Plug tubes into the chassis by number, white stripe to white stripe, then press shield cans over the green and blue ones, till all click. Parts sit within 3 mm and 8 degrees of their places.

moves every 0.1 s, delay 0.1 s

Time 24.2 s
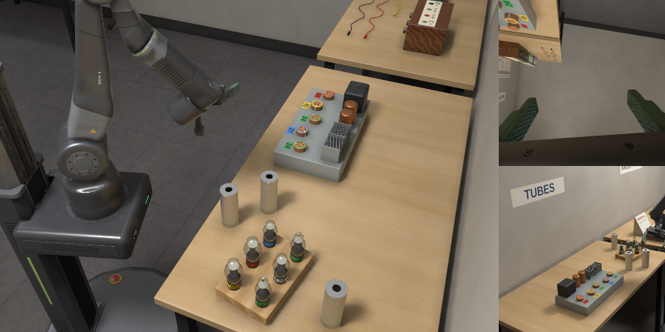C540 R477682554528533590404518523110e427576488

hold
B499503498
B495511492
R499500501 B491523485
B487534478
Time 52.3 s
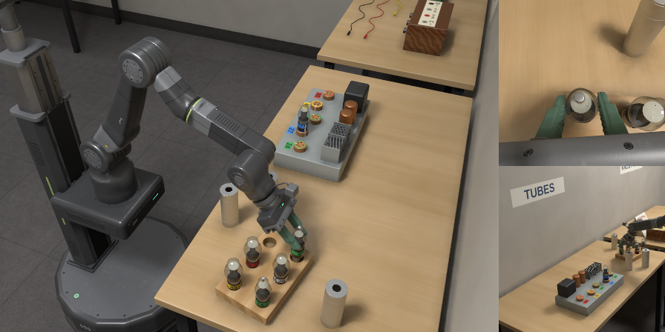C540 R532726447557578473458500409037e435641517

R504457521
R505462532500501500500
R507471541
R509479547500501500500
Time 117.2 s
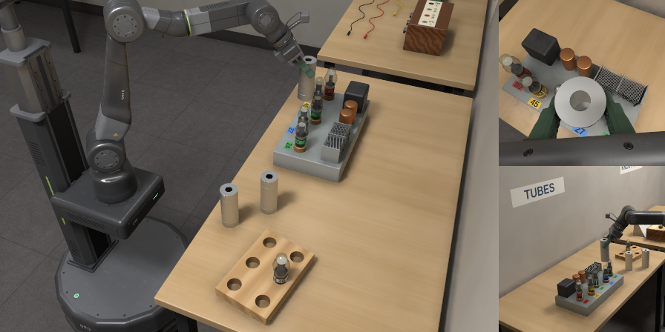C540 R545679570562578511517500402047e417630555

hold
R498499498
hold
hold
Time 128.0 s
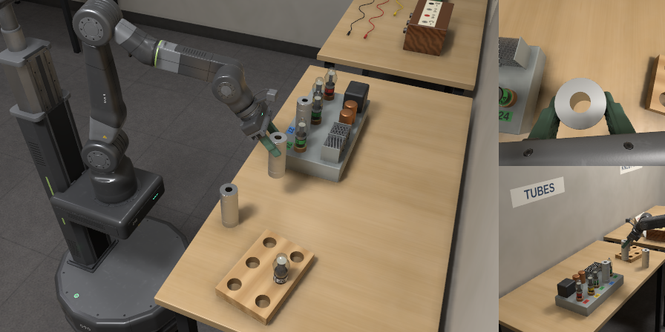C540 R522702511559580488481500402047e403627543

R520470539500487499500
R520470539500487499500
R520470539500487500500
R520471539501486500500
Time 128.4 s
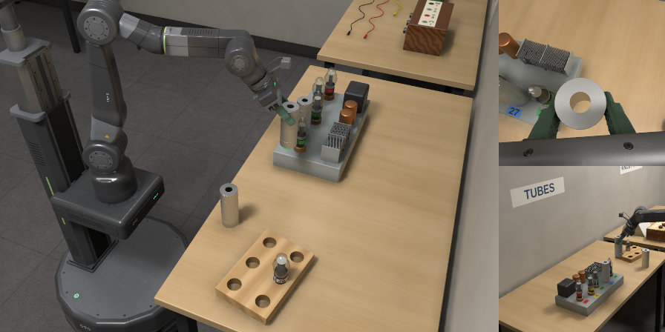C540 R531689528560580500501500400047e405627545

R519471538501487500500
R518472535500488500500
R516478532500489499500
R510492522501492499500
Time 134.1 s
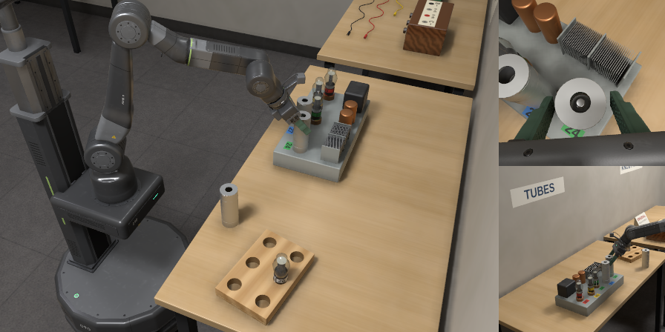C540 R541714550559579516526500404067e422631549

R498498499
R493491498500500501500
R487483496
R480475492499501500500
R473472488499503500500
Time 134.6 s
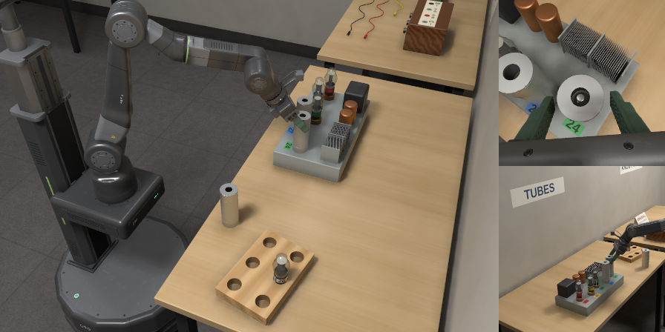C540 R539711549558580516526501404067e419630548

R466475482500507500500
R463483476500511500500
R462493471500515501500
R462500467500517501500
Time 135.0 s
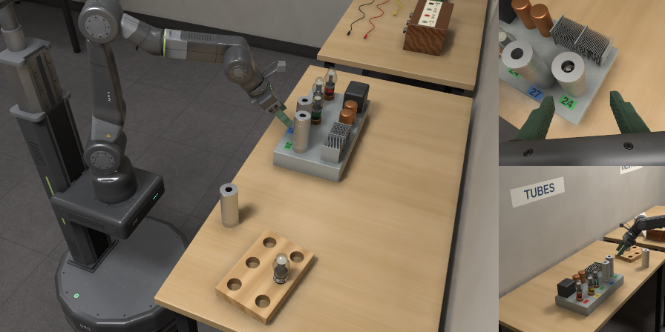C540 R525701541559580510516500401067e402626547

R462504466500518501500
R463505467500518501500
R464505467500518501500
R464505466500518501500
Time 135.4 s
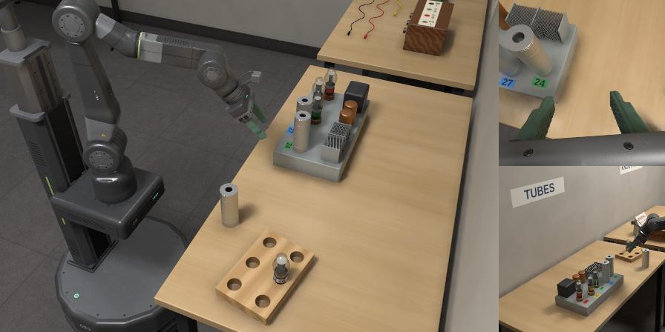C540 R508702526559581494489500401067e388625546

R463505466500518501500
R463505467500518500500
R463505467499518500500
R464505467500518501500
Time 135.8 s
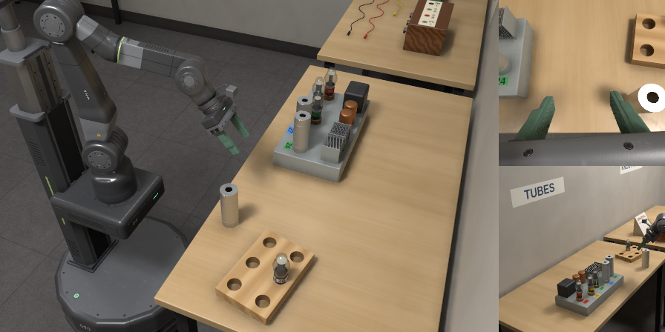C540 R490704509554581477459501409067e375626547

R467508469500517501500
R472511472500515501500
R481513480500510501500
R490513487500506501500
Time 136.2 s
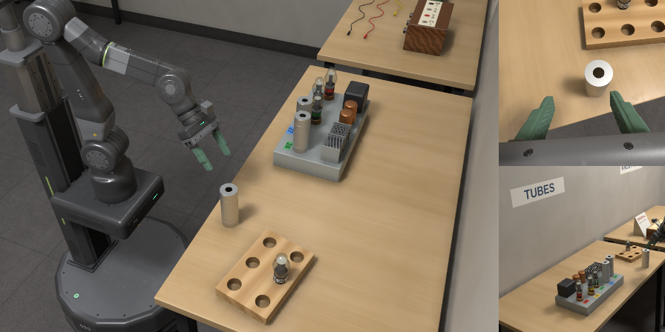C540 R478708497547582466440501420067e371626549

R496512493
R499509497
hold
hold
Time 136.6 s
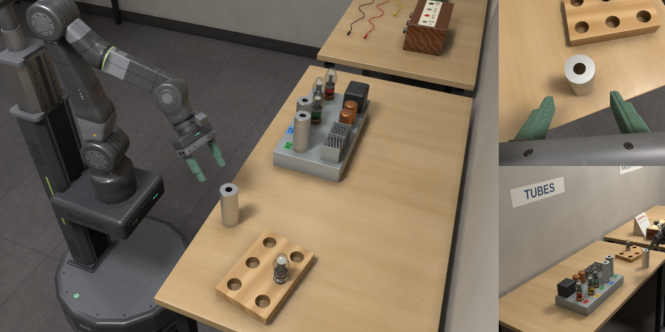C540 R475713493544582464436500423067e374626549

R501500500
hold
R501501499
R504505497500501500500
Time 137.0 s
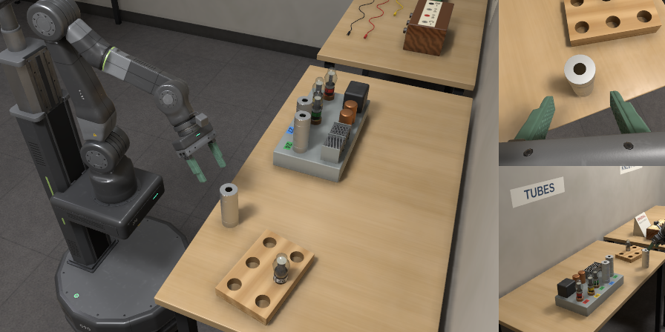C540 R475713493544582464436500423067e374626549

R508511494
R512518490
R515522487
R515523487
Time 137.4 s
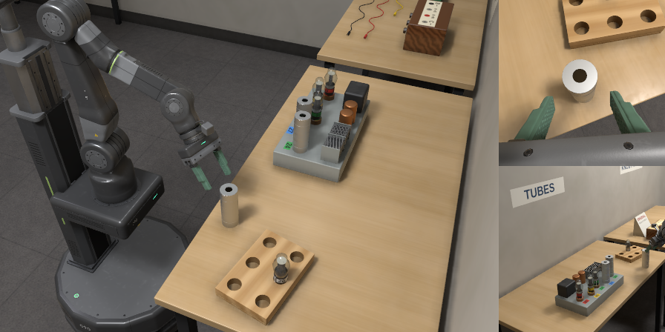C540 R481721489544582463436500424067e385625546

R514520488
R510516491
R507512493
R505507495
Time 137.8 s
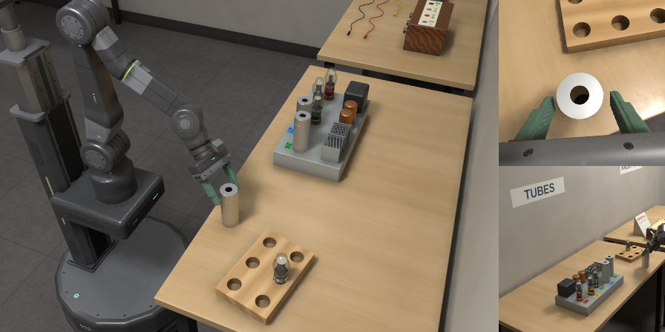C540 R485728485544582463436500423067e394625543

R504505497
hold
hold
R499499500499500500460
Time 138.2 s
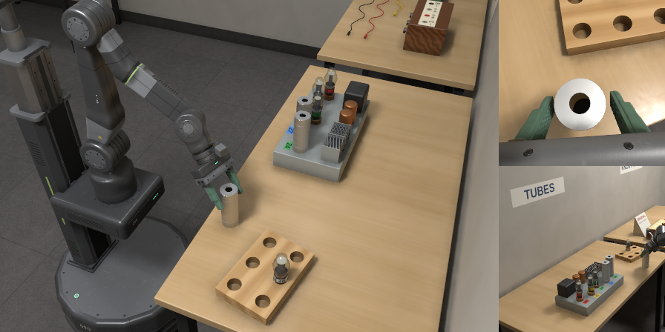C540 R487730484544582463436500424067e398626542

R500500500499500500460
R500500500500500500460
hold
R499499500500500500460
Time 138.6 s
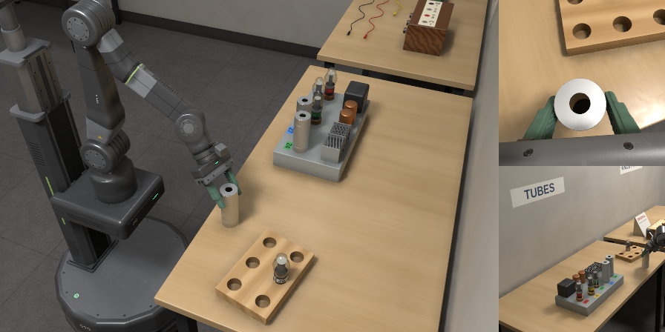C540 R487730484544582463436500423048e398626542

R499500501500500500490
R500500501500500500490
R500494500500500500490
R500485500
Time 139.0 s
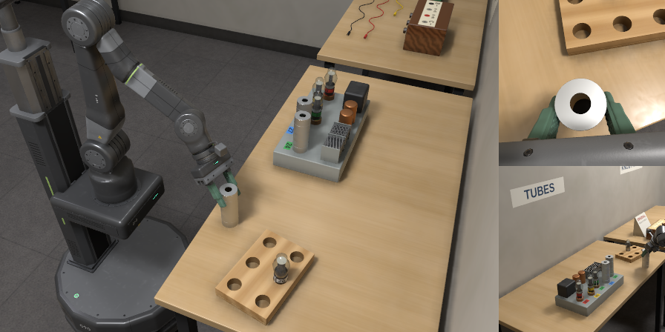C540 R487729484544582463436500423048e398626542

R500473501
R501460502500499500500
R503452506500498500500
R506449510500496500500
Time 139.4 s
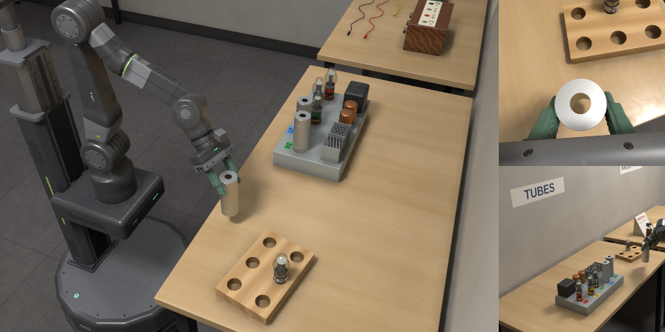C540 R487715484544582463436500423048e391625544

R510450514500494500500
R514452518500493500500
R518456525500491500500
R521461530500488500500
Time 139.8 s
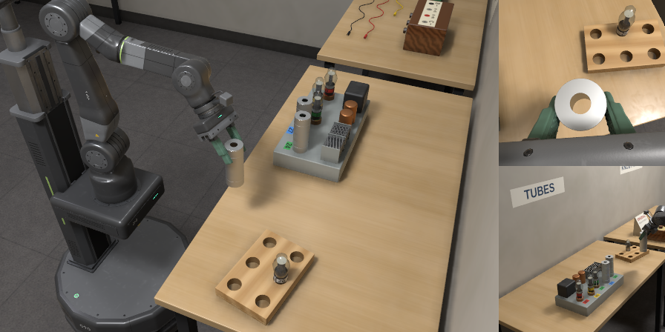C540 R492694492547582468444500417048e383625547

R525467535500486500500
R528473539500485499500
R530480541500483499500
R530485543501482500500
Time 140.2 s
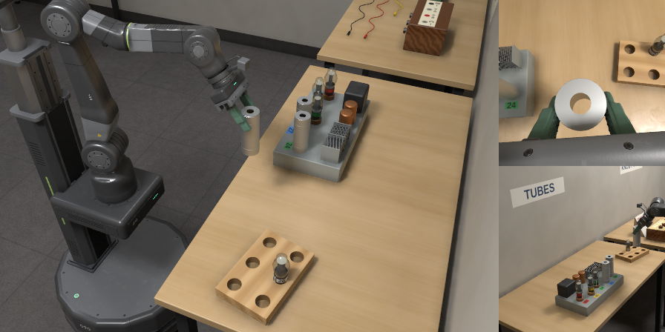C540 R503680508553582478463499407048e383625546

R531490545501482500500
R532492545500482500500
R532493545500482500500
R531494545501482499500
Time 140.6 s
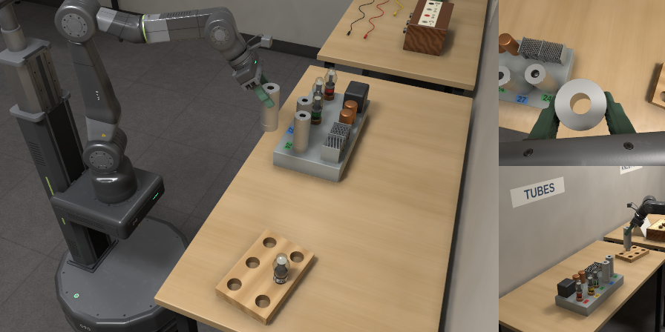C540 R517675528557582494490499400048e391625546

R531493545501482499500
R531493544500482500500
R531494544500483500500
R531493545501483499500
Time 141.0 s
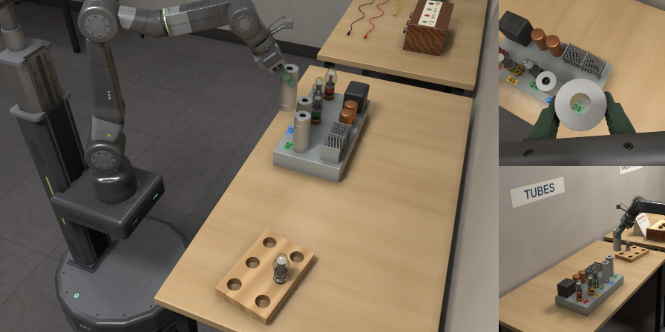C540 R531672549556582510518499402048e404627548

R530492545501482499500
R530493544500482500500
R530493544500482500500
R530493544501483499500
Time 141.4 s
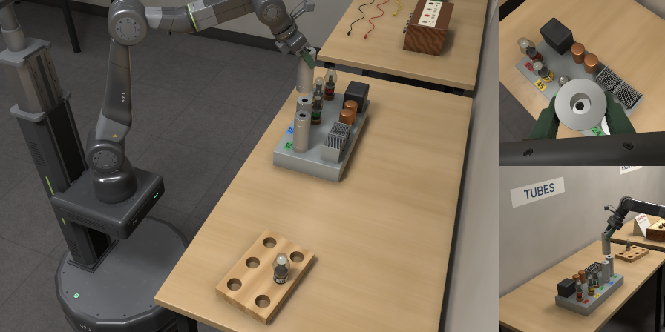C540 R545669569551582524544499410048e420631552

R526500539501484499500
R521512532501487500500
R514518521501491500500
R506519509
